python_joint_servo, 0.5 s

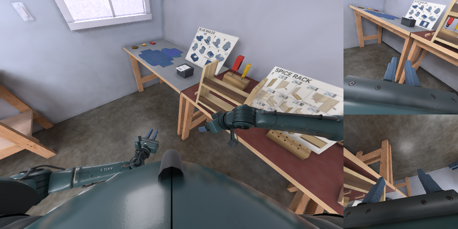R joints 73 61 -98 125 46 -53 49, 436 -177 904, 46 25 -86, -48 88 0, 78. L joints 27 38 -84 99 -60 -55 -69, 464 102 810, 95 -25 -19, -25 -97 0, 20. Torso joints 437. Base. Head 0 49. Camera 108 1 1362, 66 0 -75, 0 -100 0
right.servo_j([1.280, 1.058, -1.718, 2.178, 0.801, -0.931, 0.858])
right.gripper.move(0.078)
left.servo_j([0.463, 0.660, -1.473, 1.719, -1.048, -0.957, -1.210])
left.gripper.move(0.020)
torso.move(0.437)
base.move(0.000, 0.000, 0.000)
head.move(-0.001, 0.850)

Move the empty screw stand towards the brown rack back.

right.servo_j([1.280, 1.060, -1.718, 2.177, 0.802, -0.928, 0.856])
left.servo_j([0.463, 0.658, -1.473, 1.719, -1.047, -0.958, -1.212])
base.move(-0.010, -0.048, 0.020)
head.move(-0.001, 0.849)
